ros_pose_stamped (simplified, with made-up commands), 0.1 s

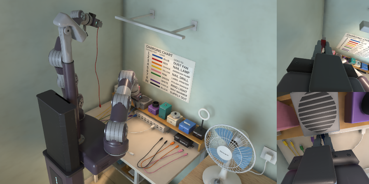R 536 109 100, 25 0 -97, -1 -100 0, 15. L 379 319 674, 87 28 -42, 26 -96 -10, 15. Base. Camera -642 -956 1154, 64 57 -51, 69 -73 4
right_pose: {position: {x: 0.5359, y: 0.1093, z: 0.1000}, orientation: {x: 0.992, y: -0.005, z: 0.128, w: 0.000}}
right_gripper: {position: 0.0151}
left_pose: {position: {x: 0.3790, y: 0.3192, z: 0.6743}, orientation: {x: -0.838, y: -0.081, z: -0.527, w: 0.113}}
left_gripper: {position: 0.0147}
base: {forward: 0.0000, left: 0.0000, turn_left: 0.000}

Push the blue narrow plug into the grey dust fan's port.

right_pose: {position: {x: 0.5339, y: 0.1102, z: 0.1049}, orientation: {x: 0.992, y: -0.005, z: 0.128, w: 0.000}}
left_pose: {position: {x: 0.3789, y: 0.3193, z: 0.6743}, orientation: {x: -0.838, y: -0.081, z: -0.528, w: 0.113}}
left_gripper: {position: 0.0000}
base: {forward: 0.0002, left: 0.0000, turn_left: 0.000}
